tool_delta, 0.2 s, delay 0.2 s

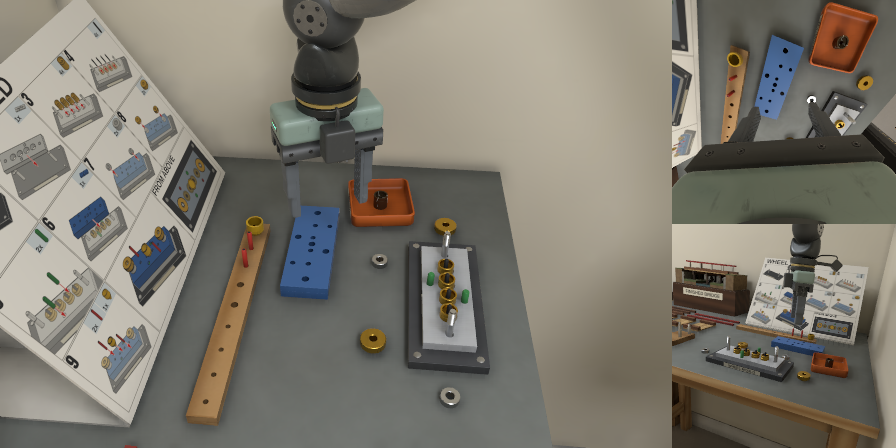R -9 430 559, 1 100 0, 95 0 32, 70. Base. Camera 532, 0 64 77, 100 0 0

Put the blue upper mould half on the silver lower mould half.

R519484560500501547500 B500500500
